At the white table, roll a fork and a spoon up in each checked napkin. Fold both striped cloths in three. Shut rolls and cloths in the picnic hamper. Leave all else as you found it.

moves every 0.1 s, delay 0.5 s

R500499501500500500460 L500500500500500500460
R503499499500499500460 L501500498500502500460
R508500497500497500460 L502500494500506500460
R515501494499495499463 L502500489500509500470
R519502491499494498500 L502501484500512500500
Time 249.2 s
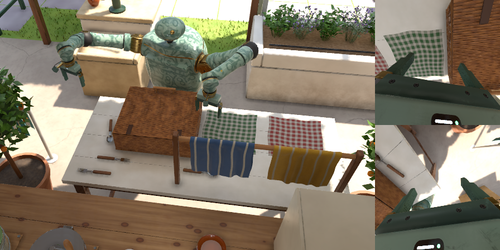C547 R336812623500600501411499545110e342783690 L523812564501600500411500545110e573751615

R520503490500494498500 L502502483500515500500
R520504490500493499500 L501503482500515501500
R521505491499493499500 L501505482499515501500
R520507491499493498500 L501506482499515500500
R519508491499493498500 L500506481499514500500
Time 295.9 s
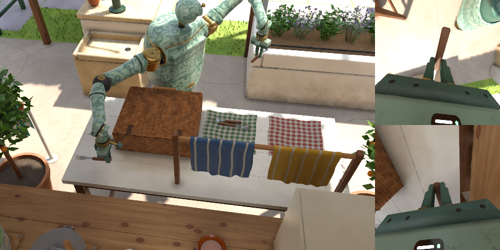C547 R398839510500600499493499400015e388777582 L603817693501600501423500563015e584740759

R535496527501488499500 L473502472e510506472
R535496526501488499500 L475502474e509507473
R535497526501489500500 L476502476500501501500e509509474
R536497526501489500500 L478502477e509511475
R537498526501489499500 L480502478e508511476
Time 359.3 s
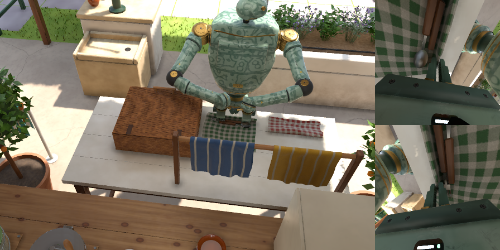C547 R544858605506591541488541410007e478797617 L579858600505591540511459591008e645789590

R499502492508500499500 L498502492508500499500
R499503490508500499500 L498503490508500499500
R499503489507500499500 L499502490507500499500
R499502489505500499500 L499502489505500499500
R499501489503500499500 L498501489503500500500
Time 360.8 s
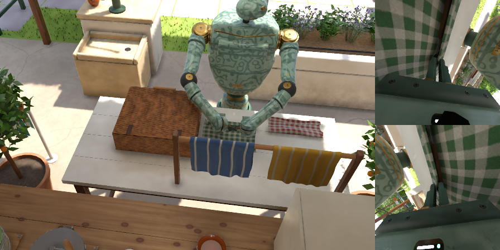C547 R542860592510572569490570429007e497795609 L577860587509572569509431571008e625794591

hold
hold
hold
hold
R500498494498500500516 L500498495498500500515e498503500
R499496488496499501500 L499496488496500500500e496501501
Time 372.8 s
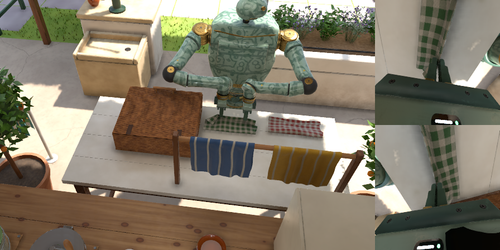C547 R543853599498599487487487402002e473790618 L578854595498599488513512598007e650787590

R502511516 L503511516499500499500
R501509516499500500500 L503509516
R501506513e502501499 L502506512
R500504508e503498498 L501504508
R500502504 L501502504
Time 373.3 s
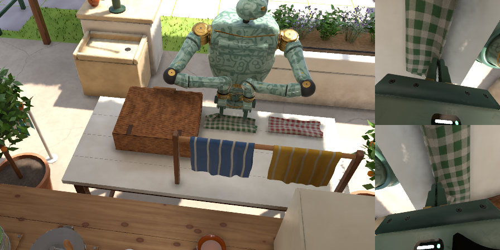C547 R544860607498599485487485402002e474796619 L579860603497599486513514598007e649792592

hold
hold
hold
R499500500501500501526 L501500499500500500521
hold
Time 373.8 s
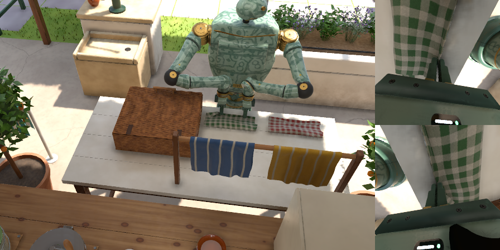C547 R545864614499599484487484402002e475798620 L580865610498599485513515598007e648796593

L500500500
hold
hold
hold
hold
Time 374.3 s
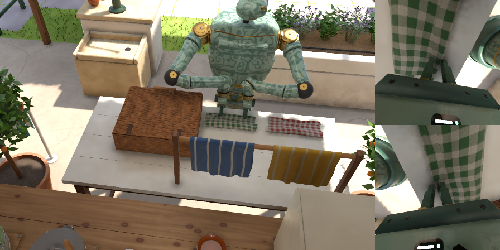C547 R545865615498599485487485402028e475798620 L580865610498599485513515598028e648796593

hold
R500491500 L500494501
R500482500501500500500 L500488501
R500474499503500499500 L500482501501500500500
R500468498504500499500 L500479502502500499500
R500465496503498499500 L500482501502500499500
R499466495503496499500 L499486500502500500500
R497467493503492497500 L498488496503500500500
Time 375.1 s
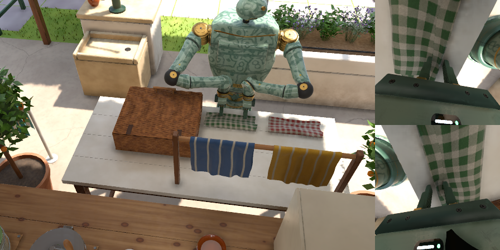C547 R545864615498599485487485402028e475797619 L580865610498599485513515598028e648795593

R495468491502489496500 L496491492503500499500
R493469489501487496500 L493492488503500499500
R492471487501487495500 L491493486503500500500e498499499
R491473486502487495500 L491495486503500500500
R490476486501487495500e486481510 L491497486503500500500
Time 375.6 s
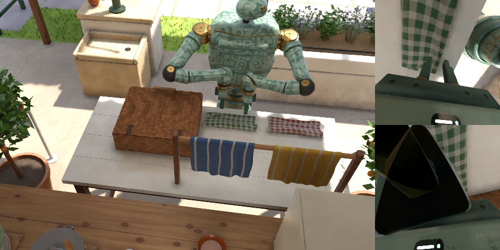C547 R545846613500600491490491401028e472788617 L580855611498599488513512598028e647788590

R490479486499488495500e486485511 L490498487503500500500
R491482486498489494500 L491499489
R491484485497489493500 L492500490501500500500
R491484484496489493500 L492500490
R490485484495489493500 L491500491501500500500
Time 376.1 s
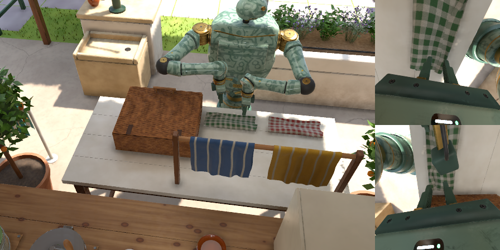C547 R541830606511599496512495401028e464778621 L576851604499600494513506599028e646786589

R490486484495489493500 L491501491
R490487483495490493500 L491502491
R489489483496490493500 L490502491501500500500
R489491484496489493500 L490503491
R490493485496490494500 L491503493
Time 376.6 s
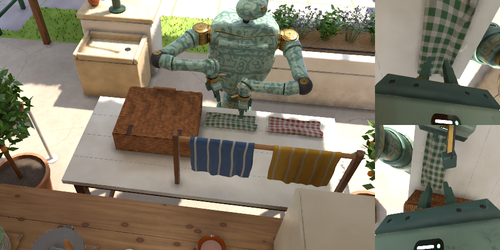C547 R536819598523597496533488406028e456773628 L571850597500600498513502599028e643786589

R493496488497493496500 L494502495
R495498492498496497500 L496502497
R498499497499498498500 L498501499
hold
hold
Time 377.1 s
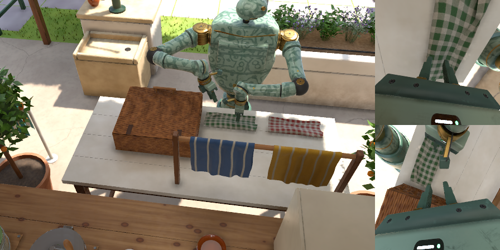C547 R530813589537593494549475416028e451773634 L566852592500600500513500599028e638787589

hold
hold
hold
hold
R501500501
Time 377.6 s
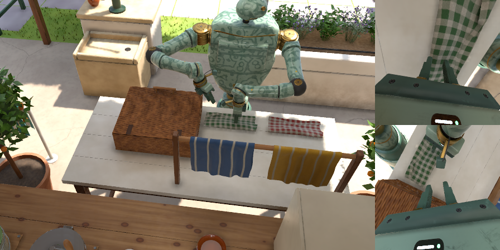C547 R528812585543590494554470421028e450773635 L564853591500600500513500599028e636787589

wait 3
L499502501501500500540
L498504501501500500540
L497506501500500500540
L496508502500500500510
L497509501
L499509501
L499509501
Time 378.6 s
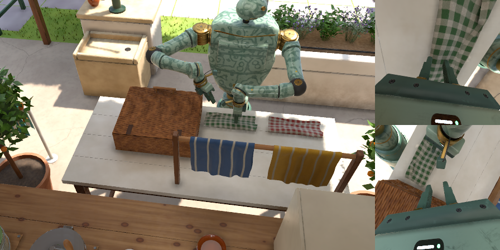C547 R528812585542590494554470421028e450773635 L564853591500600500513500599028e636788589

L499510501
L499510500
L500509500
L500509501
L500508501
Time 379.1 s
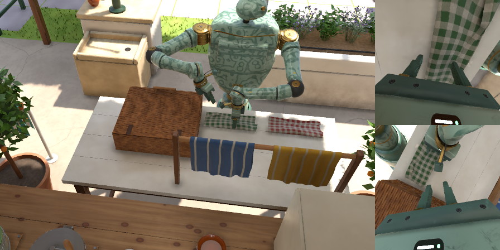C547 R528812585542590494554470421028e450773635 L562858591500600501513499599070e634791590

L500506500
L500504500
hold
hold
hold
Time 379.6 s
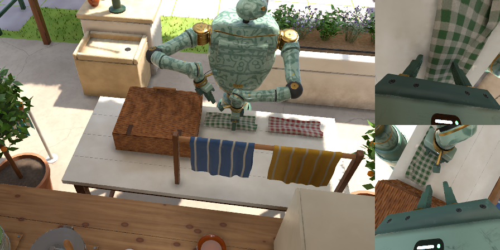C547 R528812585542590494554470421028e450773635 L562863591500600501513499599070e633794591

L501500500500500500495
hold
hold
L500499501500500500495
hold
L500500500500500500495
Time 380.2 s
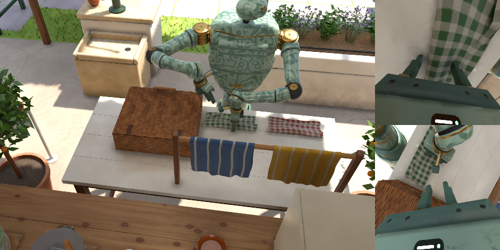C547 R528812585542590494554470421028e450773635 L562865591500600500513500599070e633796591

L500500500
L500499500500500500495
hold
L500500501500500500495
L500500501
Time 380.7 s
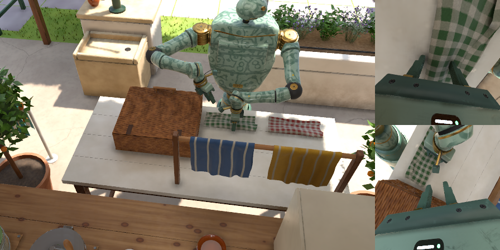C547 R528812585542590494554470421028e450773635 L562865591500600501513499599060e633796591

L500500501500500500495
hold
L500499500500500500495
hold
L500500500500500500495
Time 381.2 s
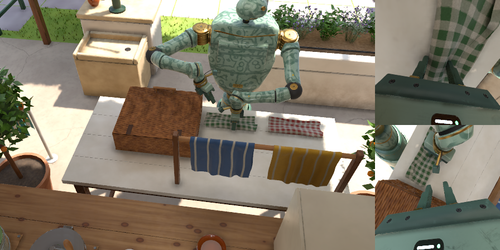C547 R528812585542590494554470421028e450773635 L562865591500600501513499599045e633796591

hold
L501501500500500500500
hold
hold
hold
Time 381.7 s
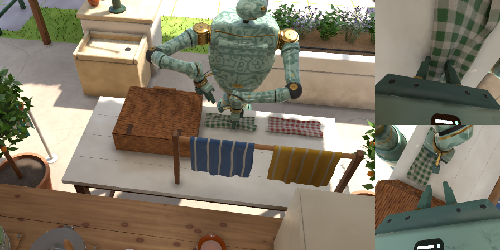C547 R528812585542590494554470421028e450773635 L562865591500600501513499599036e633796591

hold
hold
L501501501500501500505
hold
hold
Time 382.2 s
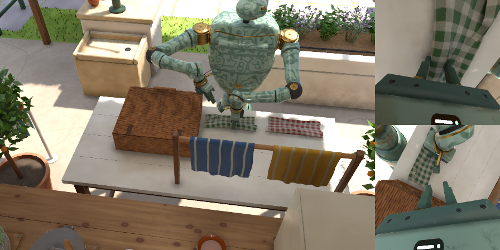C547 R528812585542590494554470421028e450773635 L562865591500600501513499599035e633795591

L500502501500500500505
hold
hold
hold
hold
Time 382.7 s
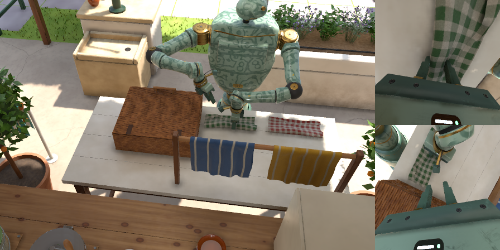C547 R528812585542590494554470421028e450773635 L562865591500600500513500599034e634795591

hold
L501497500
L502492500500500499500
L502486500500500499505
L502482500
L503480500
L504480499
L504480499
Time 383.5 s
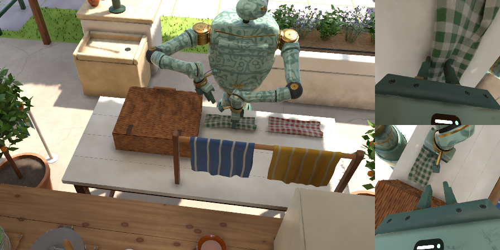C547 R528812585542590494554470421028e450773635 L562864591500600500513500599032e634795591

L504480499
L505481499500499500500
L505481498
L506481497500499500500
L507482497e506490499
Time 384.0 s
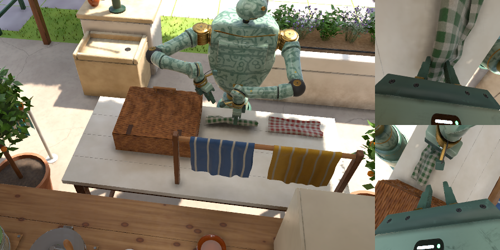C547 R528812585542590494554470421028e450773635 L564854591500600500513500599032e635789589

L506482498500499500500e506491499
L506484498
L505488498500499499500
L503492498
L502496499
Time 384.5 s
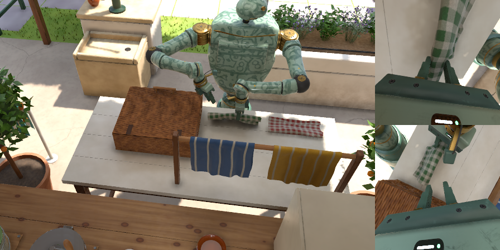C547 R528812585542590494554470421028e450773635 L567844589500600500511500599032e638781587

hold
hold
hold
hold
hold
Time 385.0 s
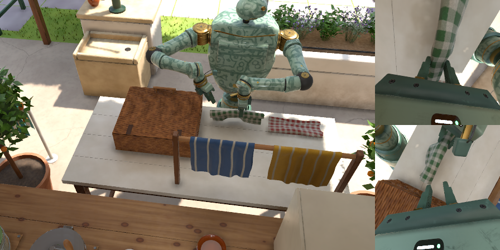C547 R528812585542590494554470421028e450773635 L569837588501600500510500600032e641776587

hold
hold
L500499501
hold
hold
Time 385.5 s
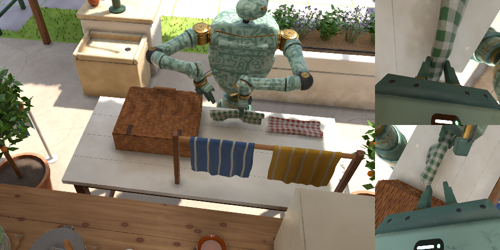C547 R528812585542590494554470421028e450773635 L569837588501600500510500600032e641776587

hold
hold
hold
hold
hold
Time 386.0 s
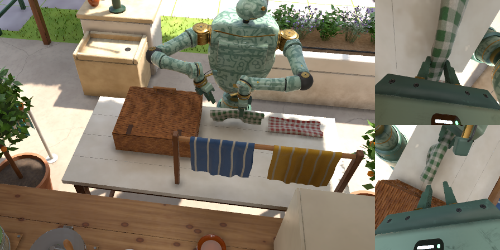C547 R528812585542590494554470421028e450773635 L569837588501600500510500600032e641776587

hold
R500498499499499499537 L502498499500497502500
R500496498498497497500 L504495497501494503500
R501494497497496496500 L507493496501492504500
R501493496496496495500 L508491494502490505500
R500493496495495494500 L509491494502488505500
R500494496495495494500 L509491494502488505500
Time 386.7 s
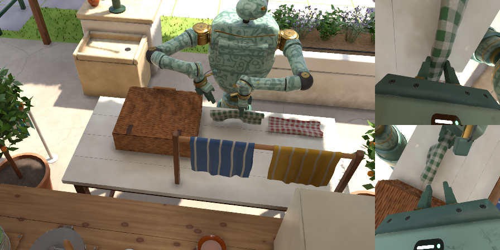C547 R528812585542590494554470421028e450773635 L569837588501600500510500600032e641776587

R501494496496495494500 L508491494502489505500
R501494496496495493500 L507491494502489505500
R501494496496495494500 L507491494502488506500
R501495496496495494500 L506491495502488506500
R501495495496495494500 L506491495502489506500
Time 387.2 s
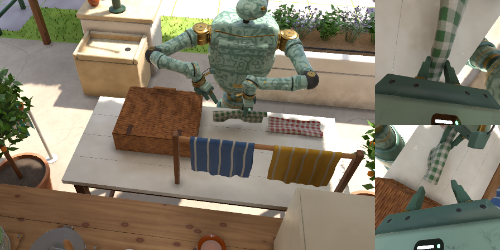C547 R528810583549587493556462426065e449774637 L572834586494600502495498600032e649775588

R501496495495496494500 L505491495503490506500
R501497495495497494500 L504491495505491507500
R502496496495497493500 L504491495506492508500
R503496496495497493500 L505491495505492508500
R504496495495497494500 L505490495505492508500
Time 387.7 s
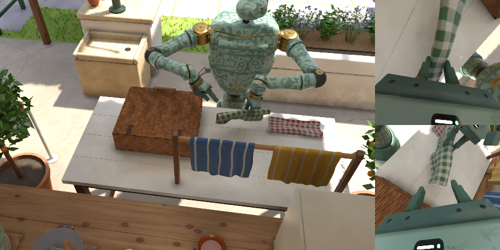C547 R528807580561579491558449436065e448777639 L577829582482598503472492596032e659774591

R505496494495497494500 L504490495506492508500
R505497495495497493500 L504490494506492508500
R505497495495497493500 L503490495506492508500
R505496495495497494500 L503490495506492508500
R506496495495497494500 L503490495506492508500
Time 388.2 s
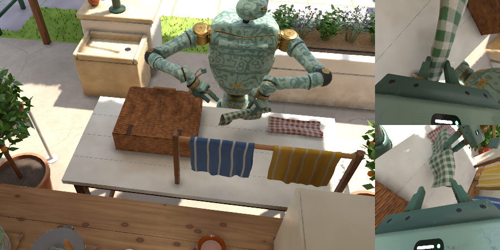C547 R529805578569571489555438445065e447780641 L579825579469595507459480589032e667776594

R506496494495497493500 L503490495505492508500
R507497494495497493500 L503490495505492508500
R507497495495498494500 L502491495506492509500
R507497495495498494500 L502491495506492509500
R507497495495497493500 L501491495506492508500
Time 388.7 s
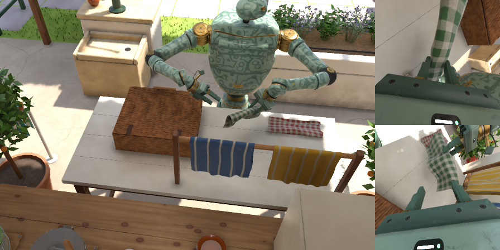C547 R532803574579560487549426455065e448783641 L581819576453587511449463577032e674777598

R507497494495497493500 L500491495506492508500
R507497494495497494500 L500492495505492508500
R507498495495497494500 L500493496506492508500
R507498495495498494500 L498492496507494509500
R507498495496499494500 L498492496507496510500
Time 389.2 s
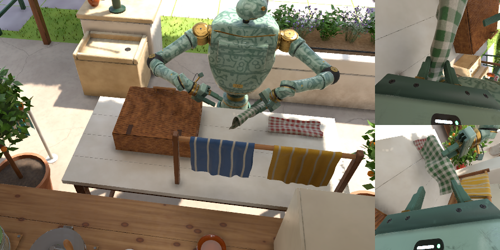C547 R536802571586549486542416465065e450788639 L582814573438577512445446564032e680779602

R507498494496499494500 L498492497507497510500
R507498494496500495500 L498492497507497510500
R508498494496500495500 L497492497507497510500
R509498494496499494500 L497492497508498510500
R509498494496499494500 L497492497508498510500
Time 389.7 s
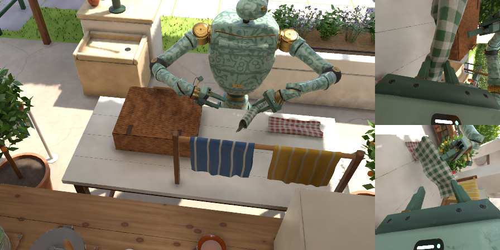C547 R539801568592537487533409475065e454793637 L582810570425566511447431549032e683782605

R509497494496500495500 L497492497507498510500
R510498494496500495500 L497493497507497510500
R510498494496500495500 L496493497508497510500
R510497494496500494500 L496493497508498511500e495516503
R510498493496500494500 L496493497507498511500e493520504
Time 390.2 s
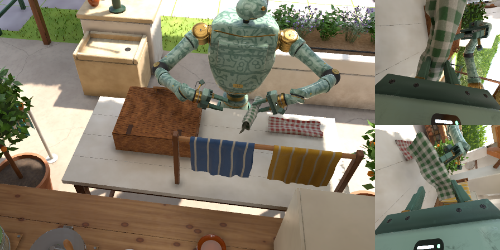C547 R544800564596526487524404482065e458798635 L581806568414549514459416535032e683787607

R511498494496499495500 L495493497507497510500e493522505
R512498494496499495500 L495493497508497510500e491522504
R511498494496500494500 L495494497508498510500e490523505
R513499494497499494500 L495495497507498510500e489523505
R513502492498499495500 L495497495507498509500e489522506
